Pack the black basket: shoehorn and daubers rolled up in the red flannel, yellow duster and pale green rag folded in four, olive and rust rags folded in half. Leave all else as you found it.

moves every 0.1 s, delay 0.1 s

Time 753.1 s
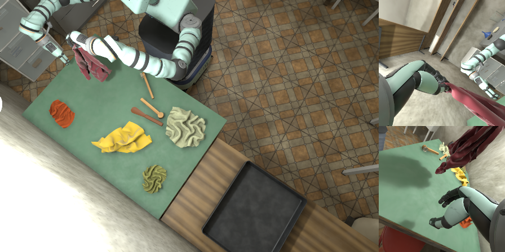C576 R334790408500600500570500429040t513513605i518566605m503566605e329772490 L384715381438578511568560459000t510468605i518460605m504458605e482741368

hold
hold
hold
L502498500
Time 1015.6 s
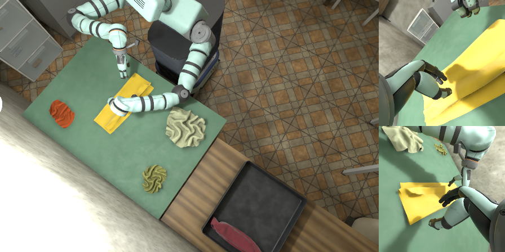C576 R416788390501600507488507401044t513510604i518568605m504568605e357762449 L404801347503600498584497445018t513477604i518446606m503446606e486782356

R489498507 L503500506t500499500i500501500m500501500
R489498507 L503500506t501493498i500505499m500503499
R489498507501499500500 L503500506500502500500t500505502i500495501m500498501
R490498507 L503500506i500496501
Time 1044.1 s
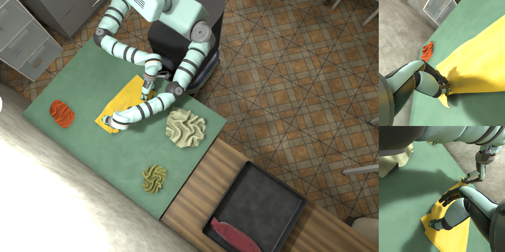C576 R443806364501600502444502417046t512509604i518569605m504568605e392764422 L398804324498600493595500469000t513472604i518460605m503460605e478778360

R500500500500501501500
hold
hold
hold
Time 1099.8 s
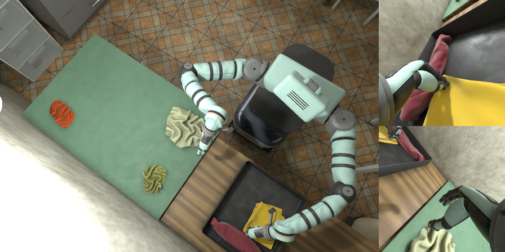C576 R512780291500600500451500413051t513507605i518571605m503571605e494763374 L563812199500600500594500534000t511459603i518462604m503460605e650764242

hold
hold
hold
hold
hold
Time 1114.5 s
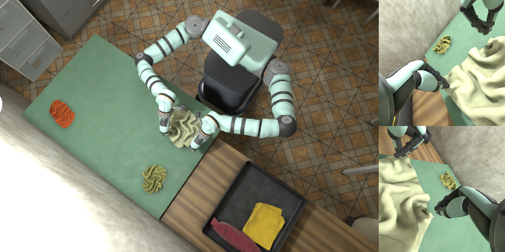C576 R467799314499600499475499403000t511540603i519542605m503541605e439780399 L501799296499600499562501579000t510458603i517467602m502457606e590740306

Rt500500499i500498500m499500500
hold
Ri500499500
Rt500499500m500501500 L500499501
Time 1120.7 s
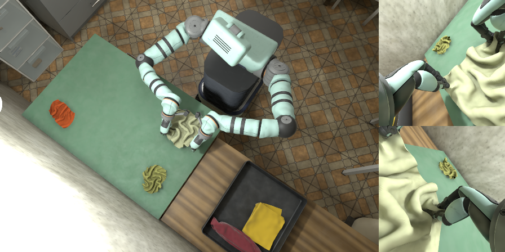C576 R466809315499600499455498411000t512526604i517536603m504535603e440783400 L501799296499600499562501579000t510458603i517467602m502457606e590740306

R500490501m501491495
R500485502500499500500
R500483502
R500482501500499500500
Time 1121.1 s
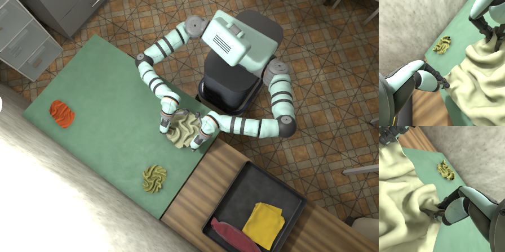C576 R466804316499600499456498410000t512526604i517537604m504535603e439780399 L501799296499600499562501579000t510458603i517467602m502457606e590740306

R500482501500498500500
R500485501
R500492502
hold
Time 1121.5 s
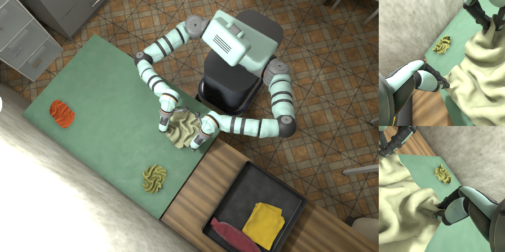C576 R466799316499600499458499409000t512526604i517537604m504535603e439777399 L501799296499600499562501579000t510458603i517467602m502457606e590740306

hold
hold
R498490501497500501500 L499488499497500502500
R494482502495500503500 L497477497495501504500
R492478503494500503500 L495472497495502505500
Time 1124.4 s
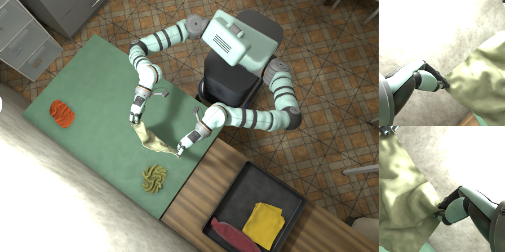C576 R441744309474578444467438429000t512527604i517537604m504535604e435765407 L485735278457579456556561556000t510457602i517467601m502456606e591730311

hold
R502499501
hold
hold
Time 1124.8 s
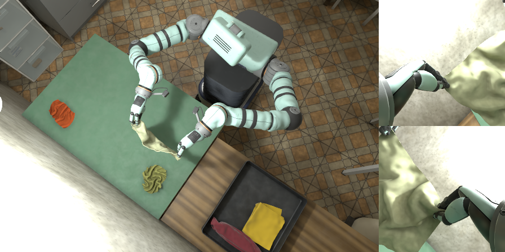C576 R442744309474578444467438429000t512527604i517537604m504535604e435765406 L485735278457579456556561556000t510457602i517467601m502456606e591730311

hold
hold
hold
hold
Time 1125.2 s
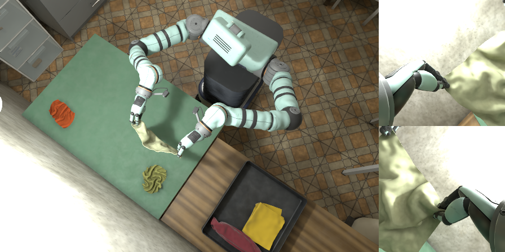C576 R442744309474578444467438429000t512527604i517537604m504535604e435765406 L485735278457579456556561556000t510457602i517467601m502456606e591730311

hold
hold
hold
hold
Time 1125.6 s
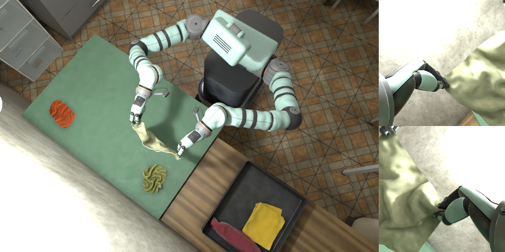C576 R442744309474578444467438429000t512527604i517537604m504535604e435765406 L485735278457579456556561556000t510457602i517467601m502456606e591730311

hold
hold
hold
hold
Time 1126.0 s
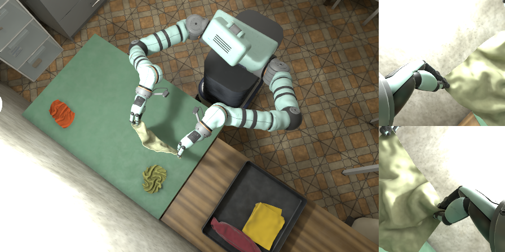C576 R442744309474578444467438429000t512527604i517537604m504535604e435765406 L485735278457579456556561556000t510457602i517467601m502456606e591730311

hold
hold
hold
hold
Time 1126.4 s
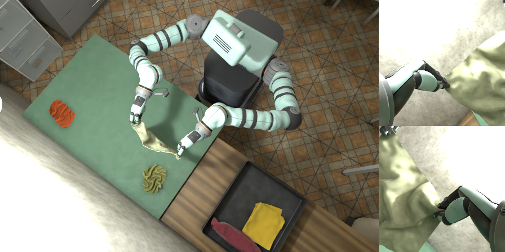C576 R442744309474578444467438429000t512527604i517537604m504535604e435765406 L485735278457579456556561556000t510457602i517467601m502456606e591730311

hold
hold
hold
R506501510502500499500 L507500509501500500500
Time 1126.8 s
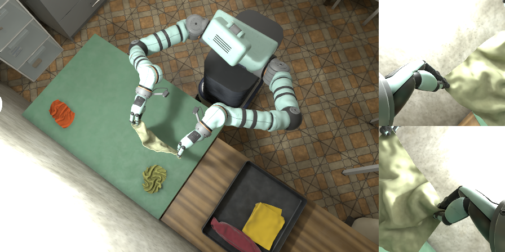C576 R442744309474578444467438429000t512527604i517537604m504535604e435765406 L485735278457579456556561556000t510457602i517467601m502456606e591730311

R512504519503500498500 L513501517502501499500
R516504525504499498500 L517500521502501498500e512495503
R517506527505499498500 L518501523502501497500
R517507527505499498500 L518502523503501496500
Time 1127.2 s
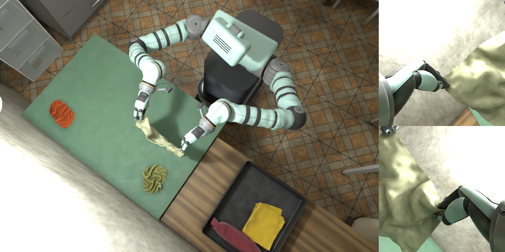C576 R447746317476582447467442426000t512527604i517537604m504535604e432765411 L491736286458581459558559556000t510457602i517467601m502456606e598728312

R517507526505499498500 L518501523503501497500
R517507527505499498500 L518502523503501497500
R517507527505499498500 L518503523503501497500
R517507527505499497500 L518503523503501496500
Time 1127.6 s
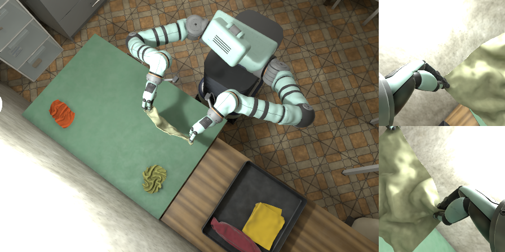C576 R454750329479585452466448422000t512527604i517537603m504535604e430763418 L499738295461584463561554558000t510457602i517467601m502456606e604727313

R517508526506499497500 L518504523504501496500e509502499
R517509526507499497500 L518504524504502496500e508503499
R518510525507498497500 L518505524504502495500
R518511525507498497500 L518507524504502495500e506504499
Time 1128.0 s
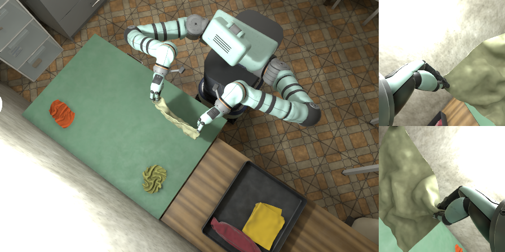C576 R461755340483590459466456417000t512527604i517537603m504535604e429760425 L506740306464588468565548559000t510456602i517467601m502456606e609727314

R517511525507498497500 L517506524505502495500e506504498
R517511525508498497500 L517507524505502495500
R517511524508498498500 L517507524504502495500
R516510523507498498500 L517506523504502495500e503503499
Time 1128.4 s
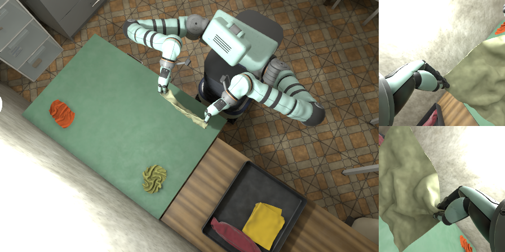C576 R469761351487594468467466412000t512527604i517536603m504535604e429756430 L514744316470592474570540560000t510456602i517467601m502456606e613727315

R514510521506498497500 L515506521504502495500e502504498
R512509518506498497500 L512505517503501496500e502501500
R510506515505499498500 L510503515503501497500e501502499
R507502509 L507501509
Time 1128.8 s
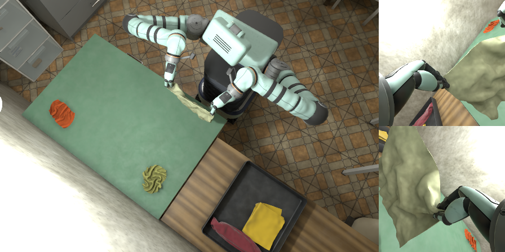C576 R474766360491597476468474409000t512527604i517536603m504535604e429753434 L520747325475594479573533560000t510456602i517467601m502456606e614728315

hold
hold
hold
hold
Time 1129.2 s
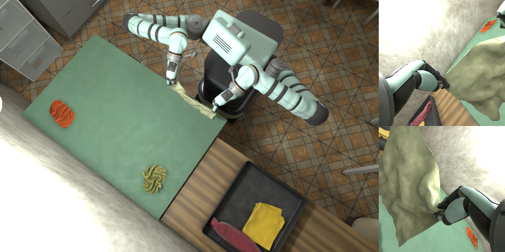C576 R475766361492597477468475408000t512527604i517536603m504535604e429753434 L521748326475595480574531560000t510456602i517467601m502456606e615728315

R501498501500499500500
hold
hold
hold
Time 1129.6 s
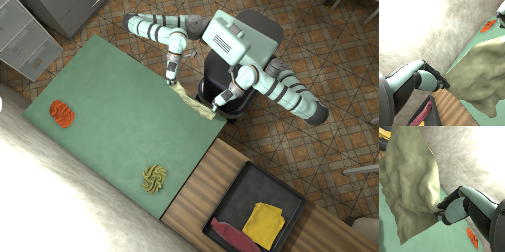C576 R475766361492597477469476408000t512527604i517536603m504535604e429753435 L521748326476595480574531560000t510456602i517467601m502456606e615728315

hold
hold
hold
hold
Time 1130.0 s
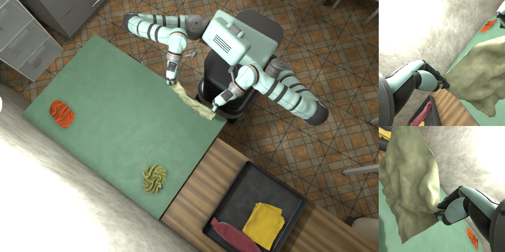C576 R475766361492597477469476408000t512527604i517536603m504535604e429753435 L521748326476595480574531560000t510456602i517467601m502456606e615728315

hold
hold
hold
hold
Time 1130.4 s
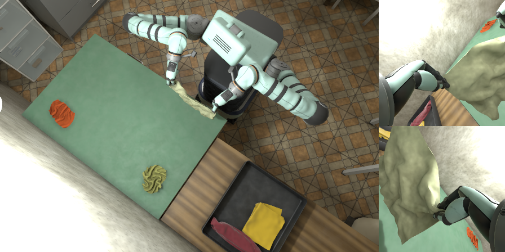C576 R475766361492597477469476408000t512527604i517536603m504535604e429753435 L521748326476595480574531560000t510456602i517467601m502456606e615728315

hold
hold
Li498514491
R501499501
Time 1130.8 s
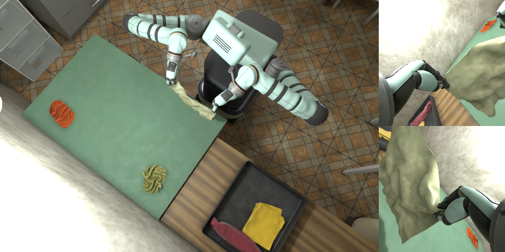C576 R475766361492597477469476408000t512527604i517536603m504535604e429753435 L521748326476595480574531560000t510456602i517467602m502456606e615728315

R500504499500501500500 L499504499
R498512496 L497513496
R496516493500501500500 L495517493500499499500
R494516492 L493516491
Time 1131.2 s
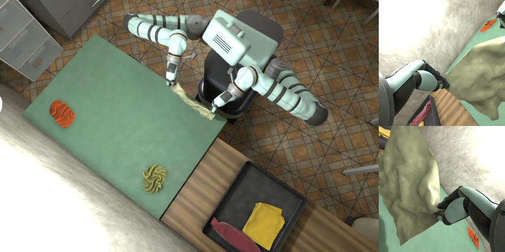C576 R475770360492597477468476409000t512527604i517536603m504535604e428756434 L520752325476595480574531560000t510456602i517467602m502456606e614730313

R493514491500501500500 L492515490500499500500
R493512490500502500500 L492513488500498501500
R493510488 L492512487500498500500
R492510488500502501500 L491511487500498500500
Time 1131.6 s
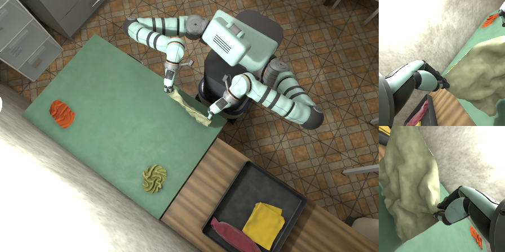C576 R471777355492597477466476409000t512527604i517536603m504535604e428761432 L516759319477595480572531562000t510456602i517467602m502456606e611733311

R492510488 L490511486
R491509488499502500500i497481488 L490510486500498500500
R492509487 L491511486
R492509487500502500500 L491511487499498500500
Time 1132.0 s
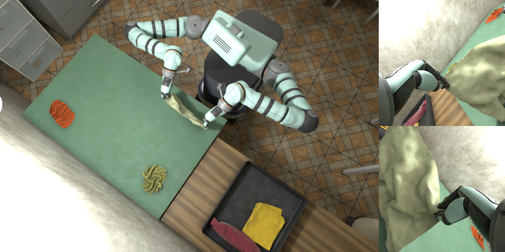C576 R467782349491597477463476410000t512527604i517537603m504535604e427766429 L512764313478595480571530564000t510456602i517467602m502456606e607736308

R492509488 L491511487
R493508490500501500500 L491511486501499500500
R493507491501501500500e501514493 L491511487
R493507490501501500500 L491511487501499499500
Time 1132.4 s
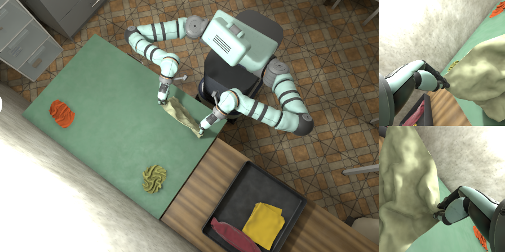C576 R463786344491597479462477411000t512527604i517537603m504535604e428771427 L507770306478596480570529565000t510456602i517467602m502456606e604739306

R493508490501501500500 L491512487
R494508490501501499500 L491512487500499499500
R494507490501501499500 L491512487501499499500
R494507490501501500500 L491512487
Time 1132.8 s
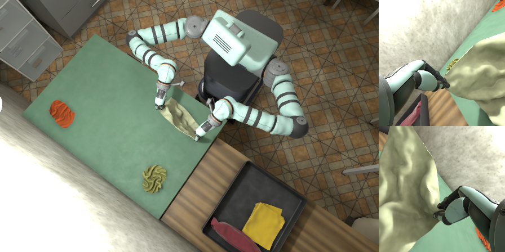C576 R460790339492598481460479411000t512527604i517537603m504535604e428775424 L503776300481596481569527567000t510456602i517467602m502456606e600743304

R494507491501501500500 L491512488501499500500
R493507491501500499500 L491512487501499499500
R493507490501500499500 L491512487
R493507490501501500500 L491512487500499499500
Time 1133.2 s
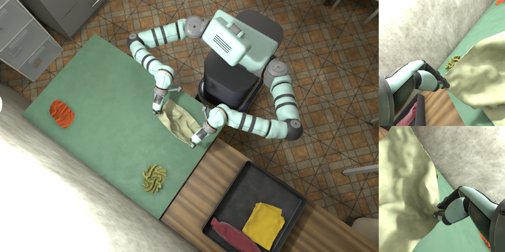C576 R457794335493598483459481411000t512527604i517537603m504535604e429778422 L498782294482597483569525568000t510456602i517467602m502456606e596747303

R494507490502501500500 L491512487501499499500
R494506490502501499500 L492512487502498499500
R493506490 L491511487501498499500
R493506490501501500500 L491512487501498499500e487507499
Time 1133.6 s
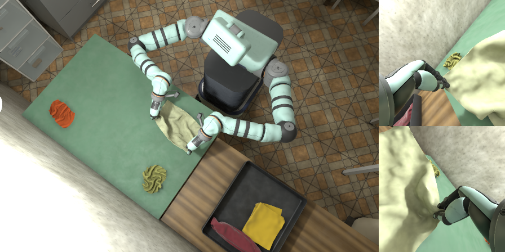C576 R453798330493599486458484411000t512527604i517537603m504535604e430780419 L494789288484598485568522570000t510456602i517467602m502457606e591751302

R493506490502501500500 L491512488502499498500
R493505490502501499500 L491511487502499498500
R494505491501501499500 L491511487501498499500
R494505491501501499500 L491511487501498499500
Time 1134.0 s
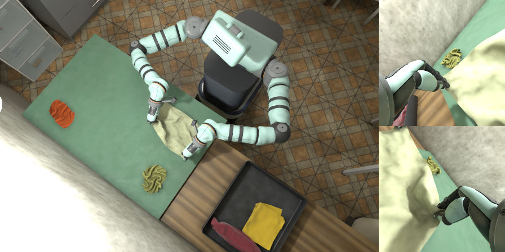C576 R450802325494599489456488411000t512527604i517537603m504535604e431782415 L490795282488598487567518572000t510456602i517467602m502457606e586753302

R494505491502501499500 L491512487501498498500
R494505491 L491512487501498498500
R494505491501501500500 L491511487502498499500
R493505490502501499500 L491511487502499499500
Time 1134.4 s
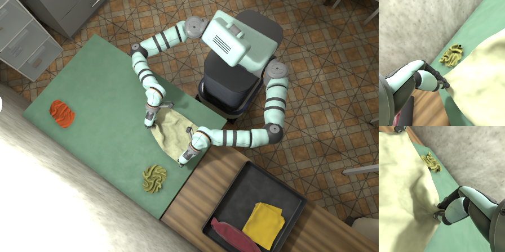C576 R447805321496600491455490411000t512527604i517536603m504535604e433783412 L485801276491599489565514574000t510456602i517467602m502457606e580757302

R492504489502500499500 L491511487502499498500
R493504490 L491510487502499498500
R494503492501500500500 L492508488502499498500
R496502493 L494506491502499498500
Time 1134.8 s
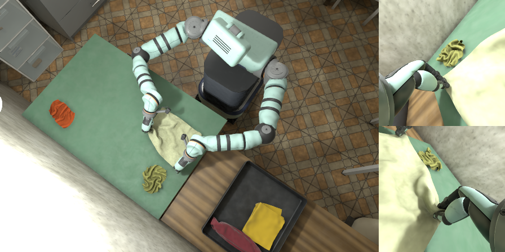C576 R443807316497600494455493411000t512527604i517536603m504535604e434784408 L481806269494600493565509576000t510456602i517467602m502457606e572761304

R498500496501500500500 L497503495
L499500499
hold
R501498501499500500500
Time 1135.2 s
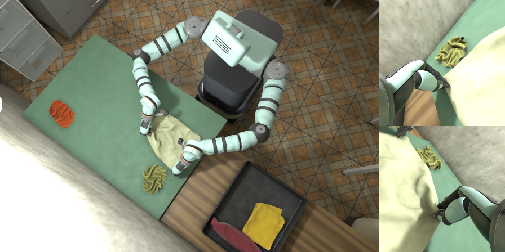C576 R442808314497600496455495411000t512527604i517536603m504535604e435784407 L479808267496600495564507576000t510456602i517467602m502457606e570762304

hold
hold
R501500500502502499500
R500502499503503499500
